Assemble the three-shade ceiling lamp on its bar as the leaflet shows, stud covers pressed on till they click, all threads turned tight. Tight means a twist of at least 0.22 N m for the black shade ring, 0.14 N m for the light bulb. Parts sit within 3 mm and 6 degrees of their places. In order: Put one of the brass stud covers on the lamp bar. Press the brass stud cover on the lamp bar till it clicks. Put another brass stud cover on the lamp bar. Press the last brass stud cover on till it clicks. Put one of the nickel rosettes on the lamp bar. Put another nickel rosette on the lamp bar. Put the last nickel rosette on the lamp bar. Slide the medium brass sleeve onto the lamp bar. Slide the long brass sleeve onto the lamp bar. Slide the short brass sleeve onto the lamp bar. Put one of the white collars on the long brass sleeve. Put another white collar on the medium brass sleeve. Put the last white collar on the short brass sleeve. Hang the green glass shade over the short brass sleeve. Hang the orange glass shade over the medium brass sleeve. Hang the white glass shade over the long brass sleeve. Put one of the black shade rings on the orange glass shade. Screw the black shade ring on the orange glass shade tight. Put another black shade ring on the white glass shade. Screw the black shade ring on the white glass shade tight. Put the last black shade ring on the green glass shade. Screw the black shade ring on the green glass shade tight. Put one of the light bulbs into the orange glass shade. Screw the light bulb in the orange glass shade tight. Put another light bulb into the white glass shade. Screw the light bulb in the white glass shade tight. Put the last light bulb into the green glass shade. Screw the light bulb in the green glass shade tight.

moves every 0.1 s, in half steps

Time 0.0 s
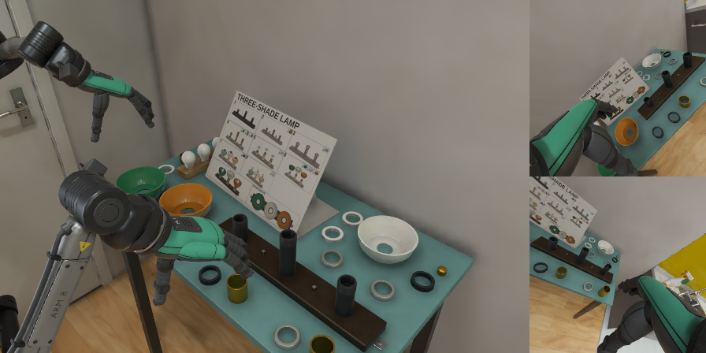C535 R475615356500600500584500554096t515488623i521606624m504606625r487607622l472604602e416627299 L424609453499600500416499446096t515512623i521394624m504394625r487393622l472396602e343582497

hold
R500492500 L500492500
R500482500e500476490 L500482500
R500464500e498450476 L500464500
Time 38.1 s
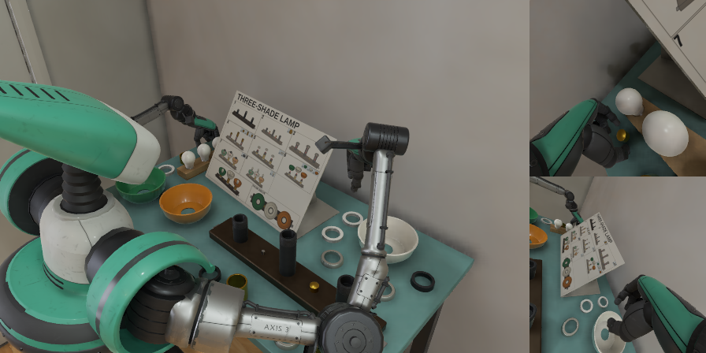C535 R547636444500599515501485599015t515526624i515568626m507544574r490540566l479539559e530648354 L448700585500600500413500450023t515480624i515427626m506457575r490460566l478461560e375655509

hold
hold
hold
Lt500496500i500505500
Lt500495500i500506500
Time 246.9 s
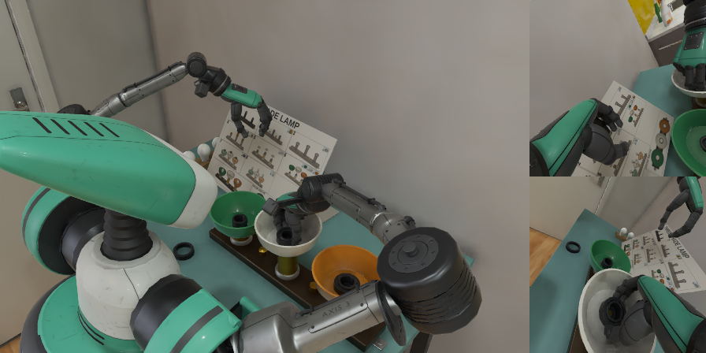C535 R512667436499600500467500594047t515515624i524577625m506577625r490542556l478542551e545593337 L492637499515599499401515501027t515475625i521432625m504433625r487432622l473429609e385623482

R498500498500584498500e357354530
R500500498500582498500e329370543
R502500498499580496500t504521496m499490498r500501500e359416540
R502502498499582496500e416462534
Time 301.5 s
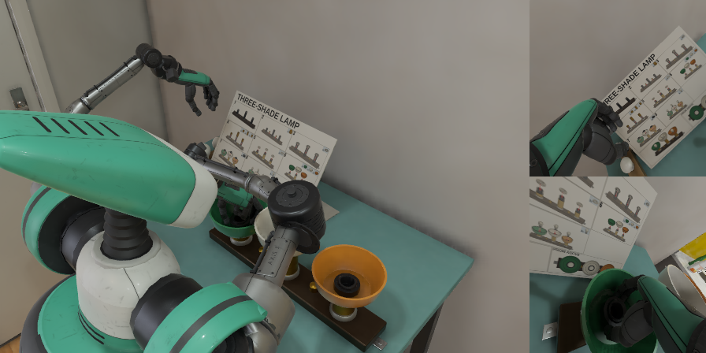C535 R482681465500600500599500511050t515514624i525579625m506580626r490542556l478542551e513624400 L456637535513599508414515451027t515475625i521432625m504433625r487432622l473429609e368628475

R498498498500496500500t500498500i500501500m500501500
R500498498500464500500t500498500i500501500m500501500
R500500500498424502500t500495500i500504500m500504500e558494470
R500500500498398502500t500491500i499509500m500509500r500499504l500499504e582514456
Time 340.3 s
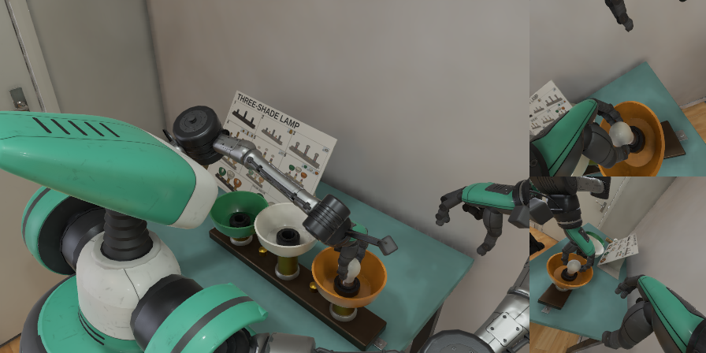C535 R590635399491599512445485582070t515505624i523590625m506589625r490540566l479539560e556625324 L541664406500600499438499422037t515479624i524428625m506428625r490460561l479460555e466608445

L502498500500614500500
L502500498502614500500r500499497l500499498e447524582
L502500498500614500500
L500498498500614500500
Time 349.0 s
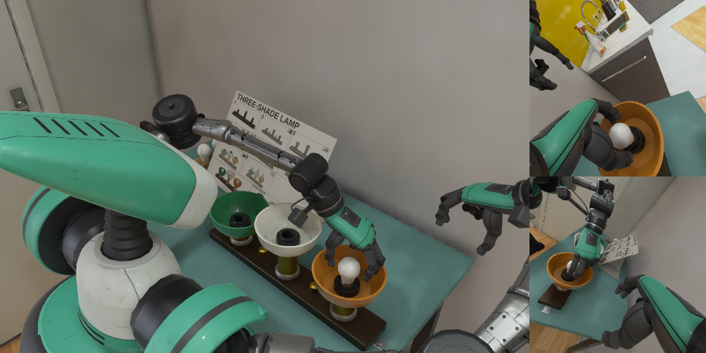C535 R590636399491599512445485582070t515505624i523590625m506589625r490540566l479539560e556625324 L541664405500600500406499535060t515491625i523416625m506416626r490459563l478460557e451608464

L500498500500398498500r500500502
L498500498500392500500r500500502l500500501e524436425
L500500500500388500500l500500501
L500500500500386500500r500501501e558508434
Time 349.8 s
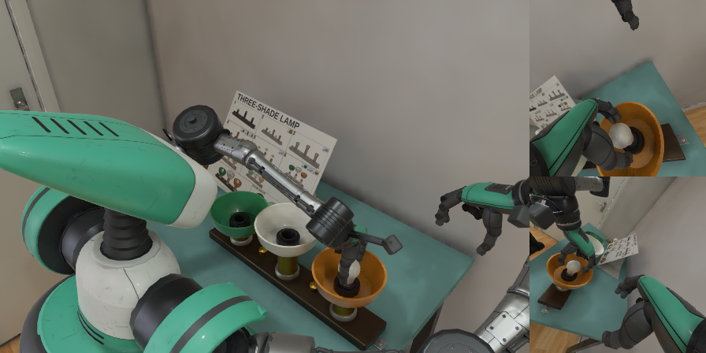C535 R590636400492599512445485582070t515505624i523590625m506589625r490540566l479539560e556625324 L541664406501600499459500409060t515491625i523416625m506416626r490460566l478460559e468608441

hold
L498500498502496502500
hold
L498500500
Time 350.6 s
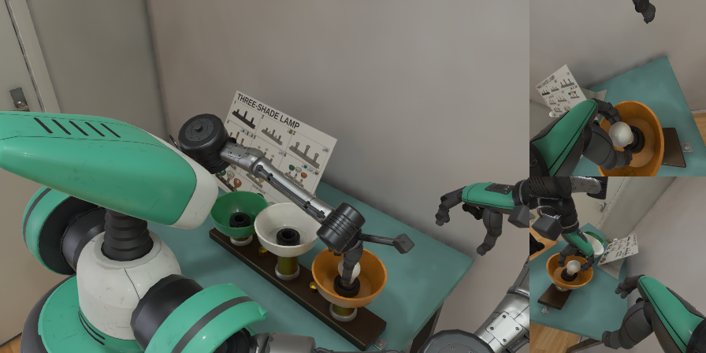C535 R590636400491599512445485582070t515505624i523590625m506589625r490540566l479539560e556625324 L541664405500600501469501405052t515488625i523420625m506420626r490460566l479461560e470609439

Lt500496500i500505500m500505500
Lt500496500i500505500m500506500
Lt499496500i500505500m500506500
Lt499496500i500505500m500506500
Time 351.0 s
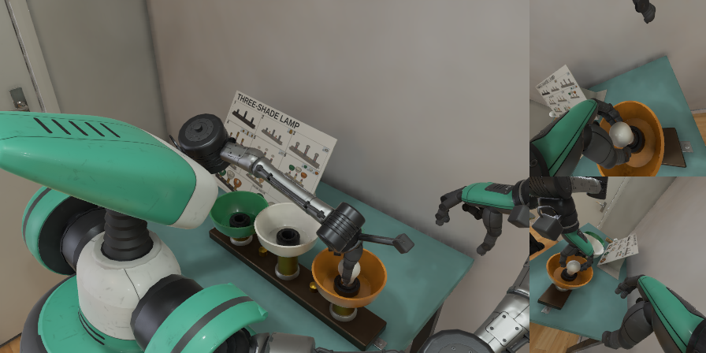C535 R590636400491599512445485582070t515505624i523590625m506589625r490540566l479539560e556625324 L541664406500600501469501405042t515483625i523426625m506426626r490460566l479461560e470609439

Lt500495500i500499500m500500499
Lt500498500i500501500m500502499
Lt501489498i500506499m500506498r500499498l500500499
Lt501481496i499511498m500511497r500500497l500500497
L500500500500514500500t502478494i499513497m499513496r500500497l501500497
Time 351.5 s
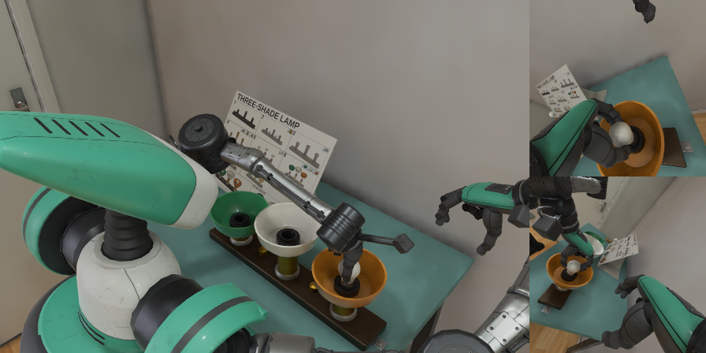C535 R590636400491599512445485582070t515505624i523590625m506589625r490540566l479539560e556625324 L541664406500600500469500405038t515480625i524427625m506428625r490460564l479461558e470610439

L502498500498554500500r500500497
L502498500498592500500t502477494i499513497m500514496r500500497l501499497
L500498500500610500500r500500497
L500498498500614500500m500513496r500500497l500500498e445512584
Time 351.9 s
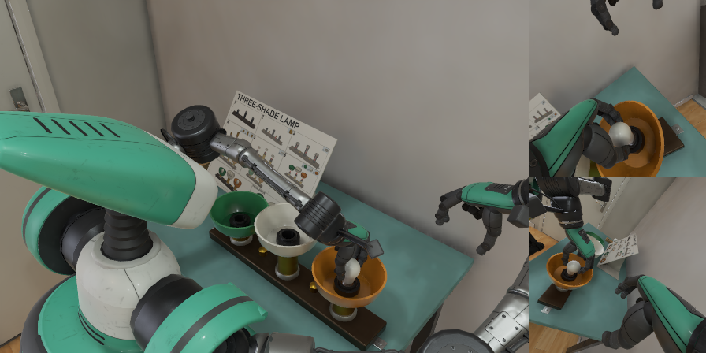C535 R590635400492599512445485582070t515505624i523590625m506589625r490540566l479539560e556625324 L541665406500600500425500434037t515480624i524429625m506429625r490460561l479460555e463610451

L502498498500616500500r500499497l500500498
L500498498500614500500
L500498498500612500500
L500498498500610502500m500512496r499499498l500499498
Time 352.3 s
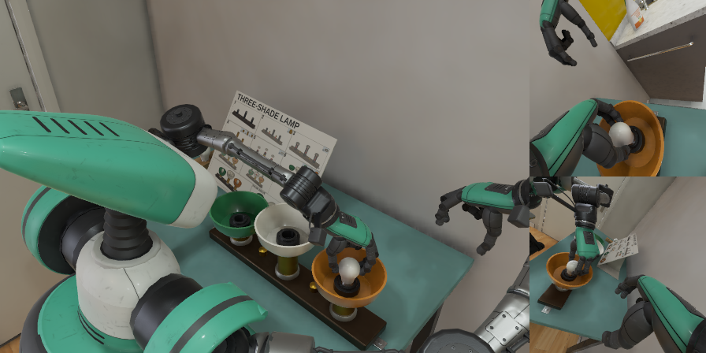C535 R590636400491599512445485582070t515505624i523590625m506589625r490540566l479539560e556625324 L541665406500600501400499508036t515480624i524429625m506429625r491459558l479460553e454617465

L500498498498608502500
L500498498498606500500
L500498498500610500500r500498499l500499499
L500498498500614500500e546540460
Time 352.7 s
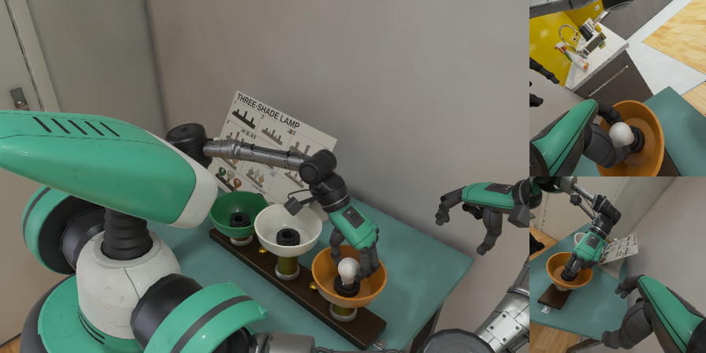C535 R590636400492599512445485582070t515505624i523590625m506589625r490540566l479539560e556625324 L541665405500600501432499574037t516480624i524429625m506429625r490458556l478459551e456630466

L500498498500616500500
L500498498500612500500e563488425
L500498498500576500500
L500496498502534500500
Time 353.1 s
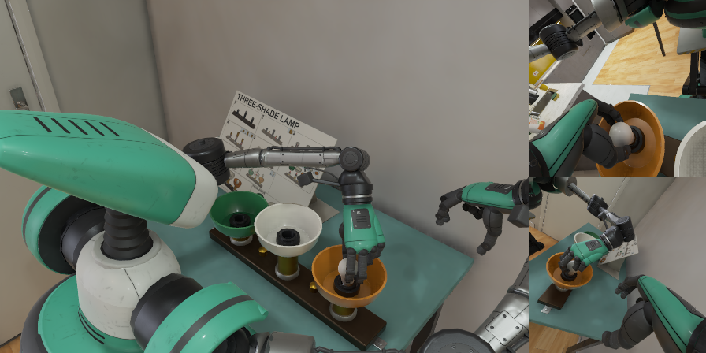C535 R590635400492599512444485582070t515505624i523590625m506589625r490540566l479539560e556625324 L542665405500600499497501600036t517481624i524429625m506430625r490457556l478458551e466631454

Le507490491
hold
Lt499476494m500511497
hold
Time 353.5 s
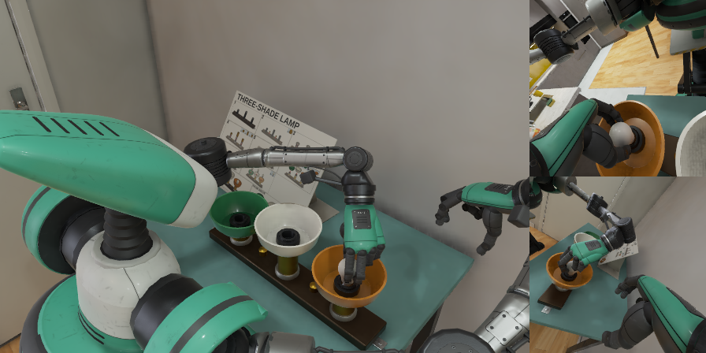C535 R590636400491599512445485582070t515505624i523590625m506589625r490540566l479539560e556625324 L542665405500600500500500600036t517481624i524429625m506430625r490457556l478458551e467630453

hold
Lt500486497i499506499m500506498
Lt500499500i500501500m500501500e498488500
L500496500500498500500t501501500i500499500m500499500
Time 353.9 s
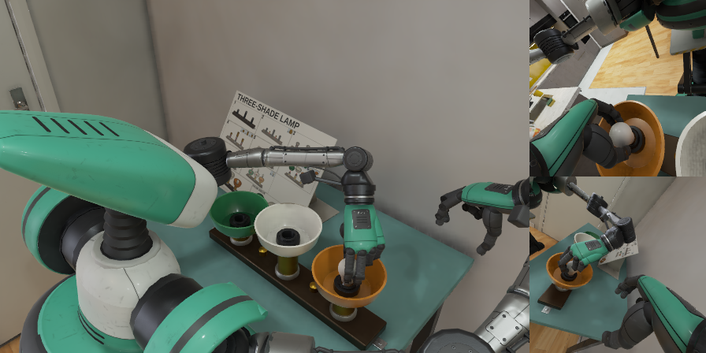C535 R590636400491599512445485582070t515505624i523590625m506589625r490540566l479539560e556625324 L542665405500600500500500600038t516482625i524428625m507429626r490457556l478458551e467629453

L500496500502490500500t500501500i500498500m500499500
L500498500502452500500t500501500i500498500m500498500
L498498502502414500500t500501500i500497500m500497500e444480566
L496498503500392500500t500506500i500493500m500491500r500501502l500501501
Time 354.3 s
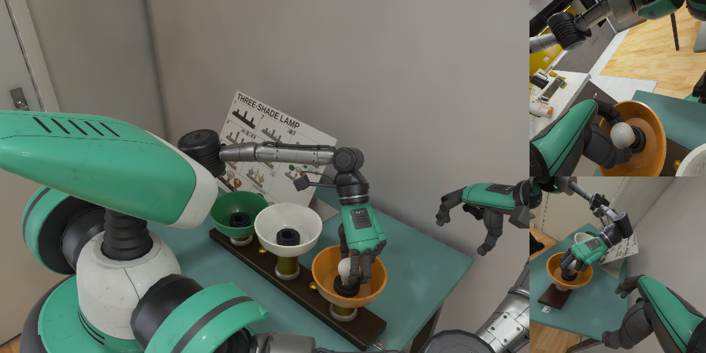C535 R590636399491599512445485582070t515505624i523590625m506589625r490540566l479539560e556625324 L542664405500600502470498595043t516484625i525426625m507427626r490457556l478458551e462627460

L496498501498390498500t499508499i499491500m500489499r500502506l501502505e437438549
L498500498498394498500t499506500i499492500r500501504l500501504
L498500498500398498500t499502500r500503504l501501506
L498500498500400498500r500502504
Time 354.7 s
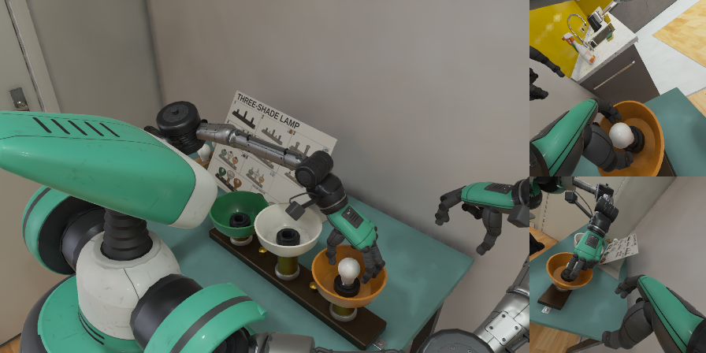C535 R590635400491599512445485582070t515505624i523590625m506589625r490540566l479539560e556625324 L541664405499600501418499557060t516491624i524417625m507417625r490459560l478460555e452613466

L498498498500400498500l501501504e495410456
L498500500500398498500l500500502
L500500500500392498500r500500502e525430421
L500500500500388500500r500499501e541460418
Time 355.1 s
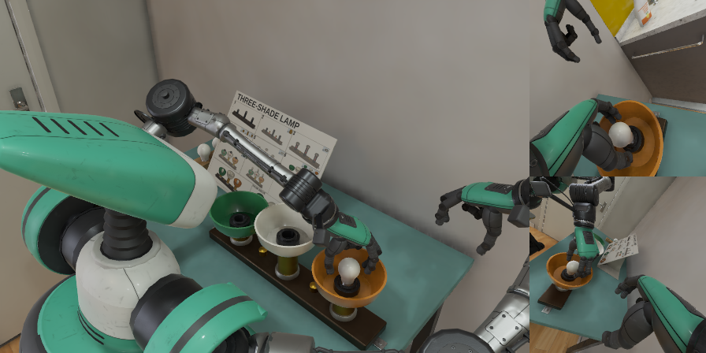C535 R590635400491599512445485582070t515505624i523590625m506589625r490540566l479539560e556625324 L541665405499600500400499490060t515491625i524416625m507416625r490461564l479461559e453597455

L500498500502384500500r500499501e560510433
L500500500502384500500r500499501e575560449
L500502500500384500500e579590452
L496502501500402502500e565582453
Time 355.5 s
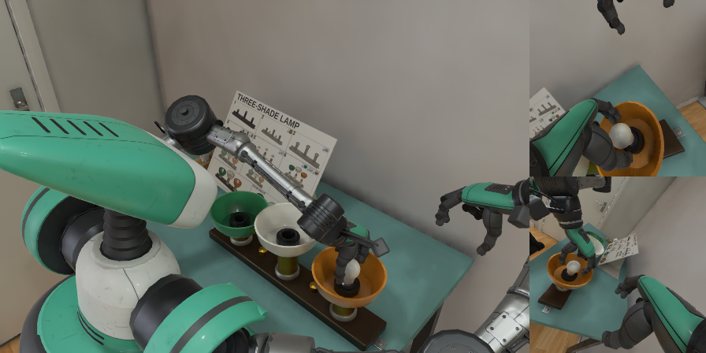C535 R590636399492599512445485582070t515505624i523590625m506589625r490540566l479539560e556625324 L541664406501600499446500416060t515491625i524416625m507416625r490460566l479461559e466605444

L496502499500442502500
hold
hold
L496500501500500502500
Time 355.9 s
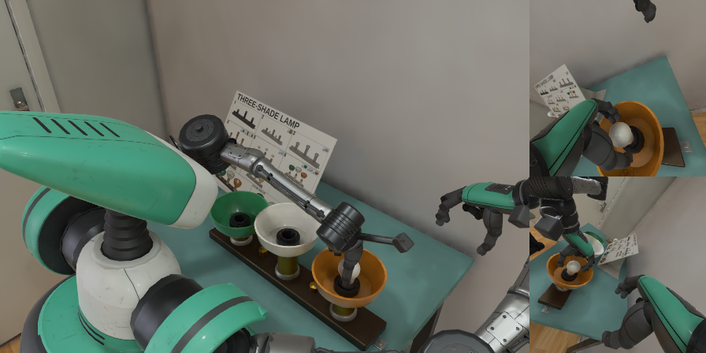C535 R590635399492599512445485582070t515505624i523590625m506589625r490540566l479539560e556625324 L541665405500600500469500405060t515491625i524416625m507416625r490460566l479461559e470610439

Lt500496500i500505500m500504500
L500500500t500495500m500505500
Li500505500
Lt500496500i500505500m500505500
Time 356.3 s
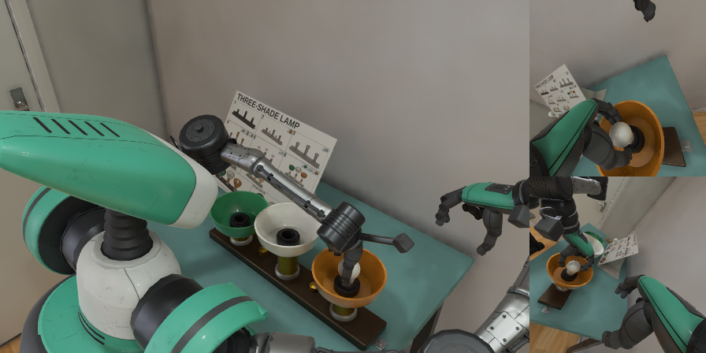C535 R590636400491599512445485582070t515505624i523590625m506589625r490540566l479539560e556625324 L541665406500600500469499405052t515487625i524421625m507420625r490460566l479461559e470610439

Lt500496500i500505500m500504500
Lt500496500i500505500m500504500
Lt500496500i500505500m500504500
Lt500496500i500505500m500504500
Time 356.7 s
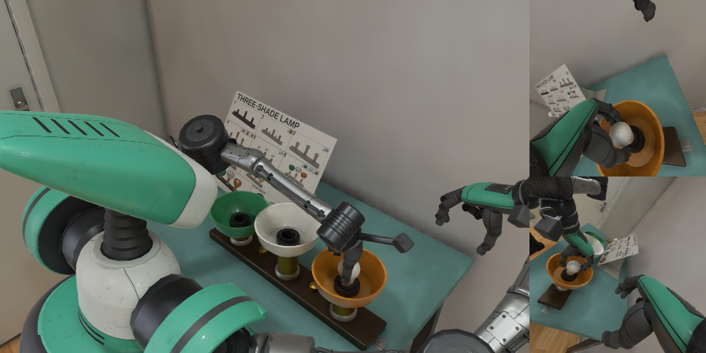C535 R590636400491599512445485582070t515505624i523590625m506589625r490540566l479539560e556625324 L541665406500600500469499405043t515483625i524426625m507425625r490460566l479461559e470610439

Lt500496500i500499500m500504501
Lt500499500i500501500m500500501
Lt500492499i499505499m499503499r500500499
Lt501483496i499510498m499507497r500500497l500500497
Lt501476494i499513497m499511496l501500497
Li499513497r500500497
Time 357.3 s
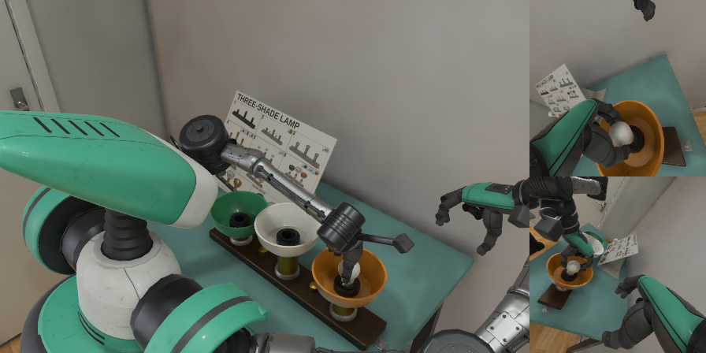C535 R590636400491599512445485582070t515505624i523590625m506589625r490540566l479539560e556625324 L541665406499600500469499405037t515479624i524427625m506428625r490460563l479461557e470610439

L500498500500516500500t502477494i499514497m500511497r500500497l501499498
L500498500500558500500l501500498
L500498500500596500500r500500497l500500498
L500498500500612500500r500500497l500500498e447502586
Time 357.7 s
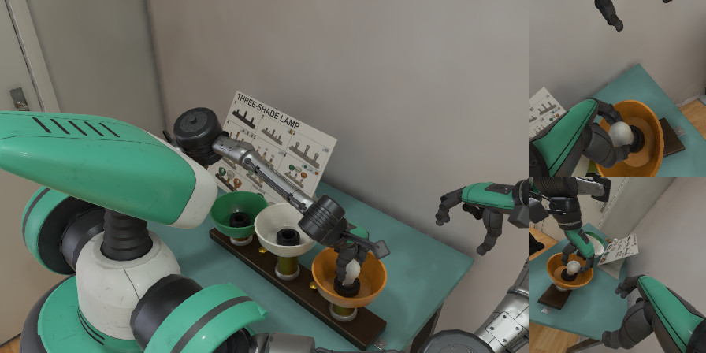C535 R590635400491599512445485582070t515505624i523590625m506589625r490540566l479539560e556625324 L541665406499600500430499428037t515479624i524428625m506428625r490460560l479460554e466610448

L500498500500614500500
L502498498500614500500i498513497r500499497l500499498e444524578
L500498498500614500500
L500498498500612500500
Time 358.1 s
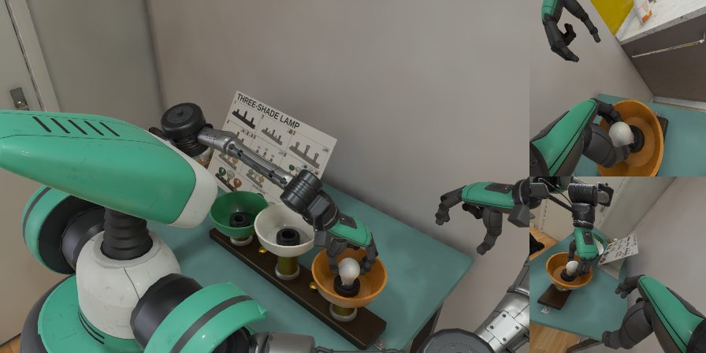C535 R590635400491599512445485582070t515505624i523590625m506589625r490540566l479539560e556625324 L541665406499600501400499500037t515480624i524428625m506428625r491459557l479459552e456615463

L500498498498610500500r499499499l500499499
L500498498498608500500
L500498498500608500500
L500498498500610500500r500498499
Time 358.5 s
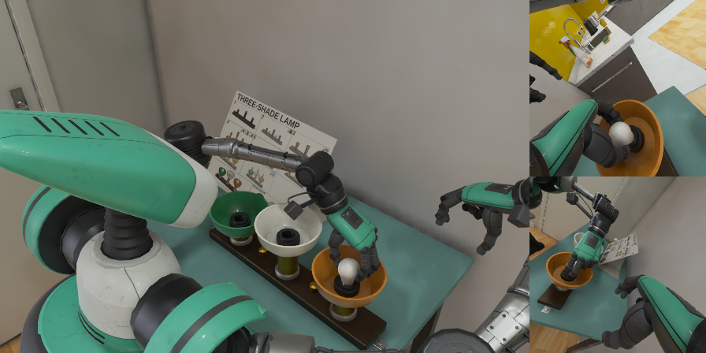C535 R590636400491599512445485582070t515505624i523590625m506589625r490540566l479539560e556625324 L541665406500600501421499561037t515480624i524428625m506428625r490458556l478458551e454627467

L500498498500612500500e546542460
L500500498500616500500e559520440
L499498496500610500500e561486427
L497498496500572500500
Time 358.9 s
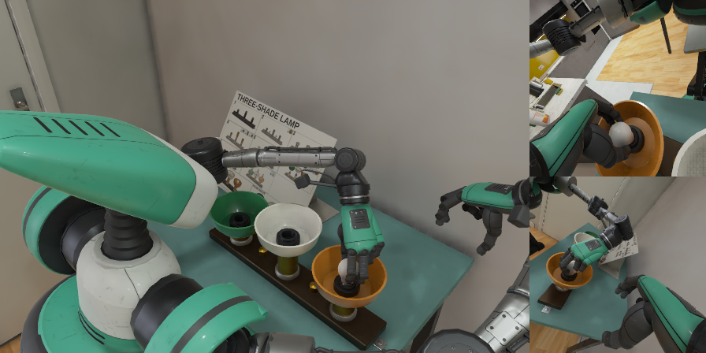C535 R590636400492599512445486582070t515505624i523590625m506589625r490540566l479539560e556625324 L542665405501600500494500600037t516480624i524428625m506429625r490457556l478458551e465632457

L498498498500530500500
hold
hold
L498496498t501482496i499509498m500507497e498486500
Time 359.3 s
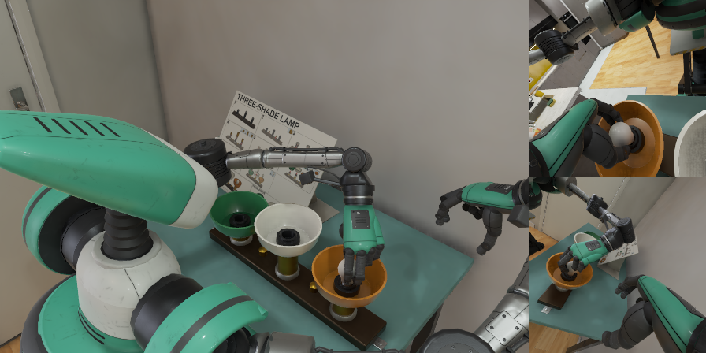C535 R590636400491599512445485582070t515505624i523590625m506589625r490540566l479539560e556625324 L541665405501600499500501600037t515480624i524429625m506429625r490457556l478458551e467631454

Lt500494499i500503499m500502499e498482500
L498496498502498500500t500501500i500499500m500499500
L498496500502490500500i500499500m500499500
L500496500502452500500t501501500i500498500m500498500
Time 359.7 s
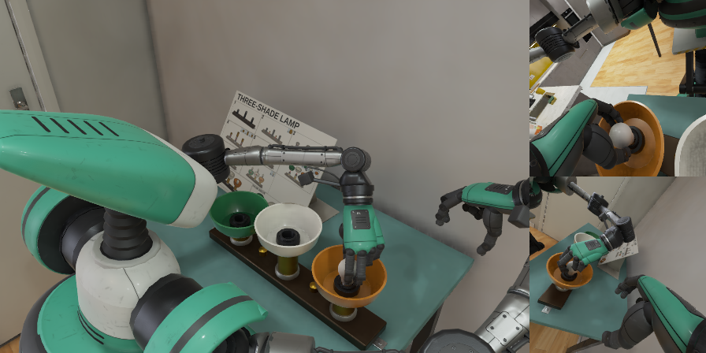C535 R590636399491599512445485582070t515505624i523590625m506589625r490540566l479539560e556625324 L541665405501600500495500600041t515483624i524427625m506428625r490457556l478458551e466629454

L500498502502414500500t501501500i500497500m500498500e444478564
L496500503500392498500t501504500i500494500m500494500r500501501l500501501
L496500501498390498500t500509500i500490500m500490500r500501502l500501504e437438549
L498498498498394498500t500507500m500491500r500502506l500501503
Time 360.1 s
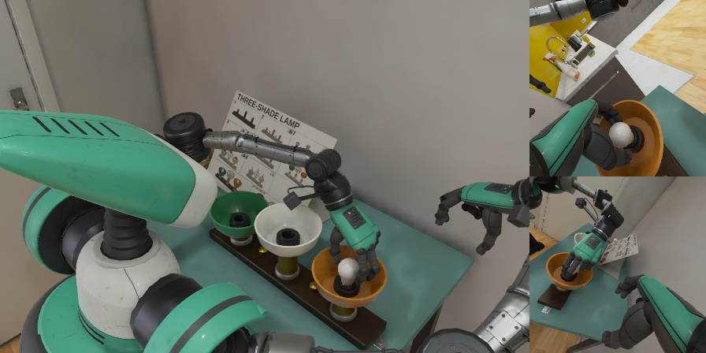C535 R590635400491599512445485582070t515505624i523590625m506589625r490540566l479539560e556625324 L541665405500600501430499571055t515489625i524419625m506420625r490458557l478459553e455621466

L500498498500398498500t500503500r500501504l501501505
L500498498500400498500r500501507l501501504
L498500498500400498500t500499500r500501505l501501504e496408454
L498500498500398498500r500501503
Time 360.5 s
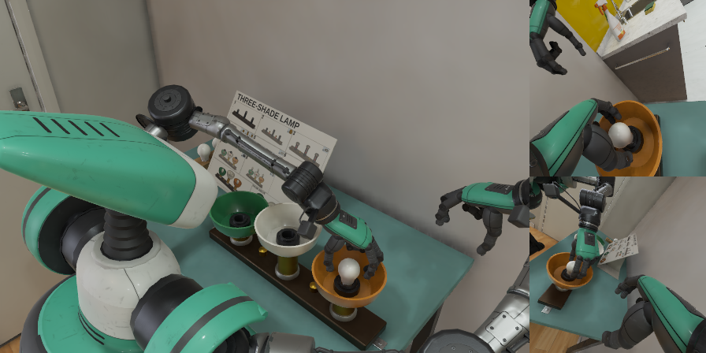C535 R590636400491599512445485582070t515505624i523590625m506589625r490540566l479539560e556625324 L541665405499600500402499518059t515491625i524416625m506416625r490459564l479461558e451604462

L498500500502392500500r500500502e525430421
L500500500502386500500r500500501l500500501e541464420
L500500500502384500500e560514435
L500500500502386500500e573562451
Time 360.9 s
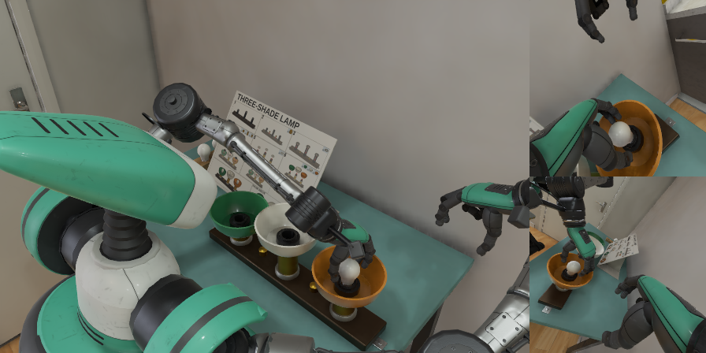C535 R590635399492599512445485582070t515505624i523590625m506589625r490540566l479539560e556625324 L541665405500600500423500436059t515490625i524416625m506416625r490460566l479461560e458597448

L500500502500386500500e579590452
L498502500500400502500e565582451
L496500499502442502500
L496502499502480502500
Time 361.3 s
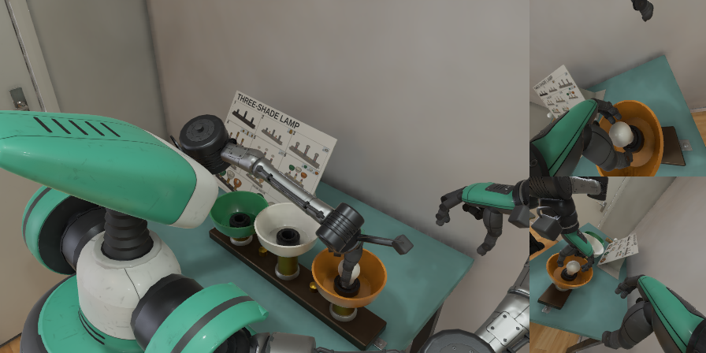C535 R590636399491599512445485582070t515505624i523590625m506589625r490540566l479539560e556625324 L541665405500600500468500405059t515490625i524416625m506416625r490460566l479461560e470610440

hold
hold
hold
Lt500498500i500502500m500501500
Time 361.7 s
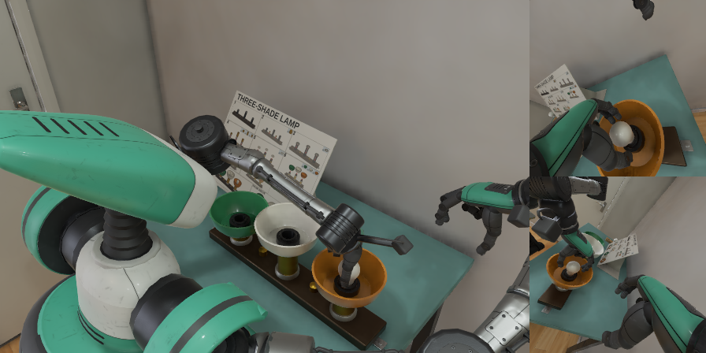C535 R590636400491599512445485582070t515505624i523590625m506589625r490540566l479539560e556625324 L541665406499600500468500405059t515490625i524416625m506416625r490460566l479461560e470611439

Lt500495500i500505500m500505500
Li500505500
Lt500496500i500505500m500505500
Lt500496500i500505500m500505500
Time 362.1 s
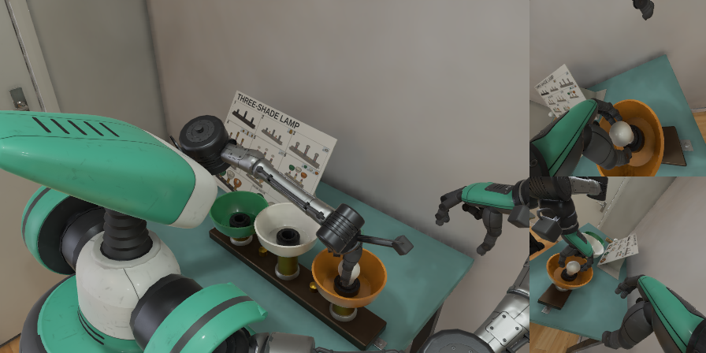C535 R590635400491599512445485582070t515505624i523590625m506589625r490540566l479539560e556625324 L541665405499600500468500405049t516485625i524422625m506422625r490460566l479461560e470611439

Lt499496500i500505500m500505500
Lt499496500i500505500m500505500
Lt500496500i500505500m500505500
Lt500496500i499500500m500505500
Lt500498500i499501500m500501500
Lt501489498i499505499m500504499r500500498l500500498
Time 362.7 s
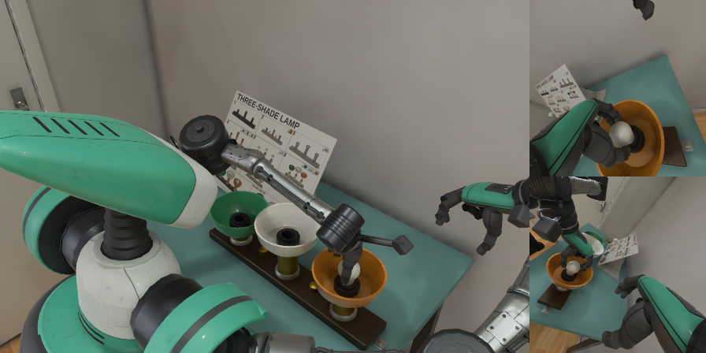C535 R590636400491599512445485582070t515505624i523590625m506589625r490540566l479539560e556625324 L541665406499600500468500405040t515481625i524426625m506427626r490460566l479461560e470611439

Lt501483496i499509498m500507497r500500497l501500497
L498498498500502500500
L500498500500536500500t501484497i499510499m500509498r500500497l501499497
L502498500500578500500r500500497
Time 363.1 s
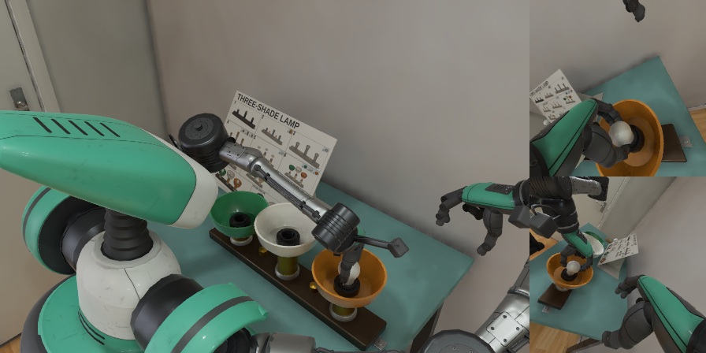C535 R590636399491599512445485582070t515505624i523590625m506589625r490540566l479539560e556625324 L541665406499600501453500411037t514479624i523427625m506428625r490460562l479460556e469610441

L500498500500606500500i499510498l500500498
L500498498500614500500t502483496m500509497r500500497l500500498e445508586
L502498498498616500500t502481496i499511498m500510497l500500498
L501498496498616500500t502478494i499512497m500511496r500499497l500499498e447532574
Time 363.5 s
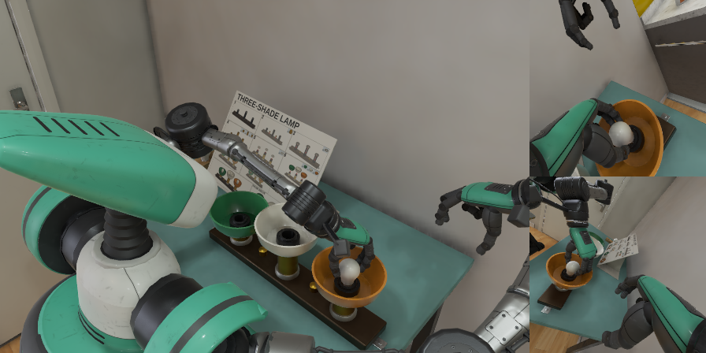C535 R590636400491599512445485582070t515505624i523590625m506589625r490540566l479539560e556625324 L541665406499600501404499471037t514479624i523427625m506429625r490460559l479460553e459612458

L499498496498612500500t503477494l500499498
L499498496500610500500
L499498496500608500500r499499498l500499499
L499496496500608500500
